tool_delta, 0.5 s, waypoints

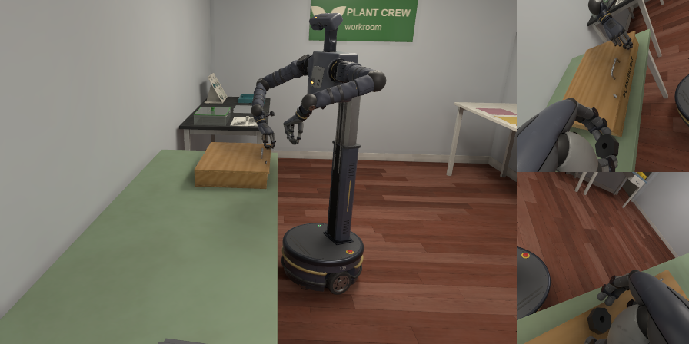R 70 669 2387, 0 100 0, 57 0 -82, 52, tips 15 13 124, 23 80 125, 6 81 125, -10 41 66, -22 39 59. L 180 505 1910, 0 100 0, 60 0 -80, 26, tips 15 -25 124, 23 -66 125, 7 -66 125, -10 -43 56, -22 -42 51. Base. Camera 1588, 1 33 94, 100 -2 0

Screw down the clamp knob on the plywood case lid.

R500499499500500407501t500499500i500501500m500501500r500500500l500500500 L500500500500500500485t502479494i499508498m499512495r500500500l501501501 B500500500
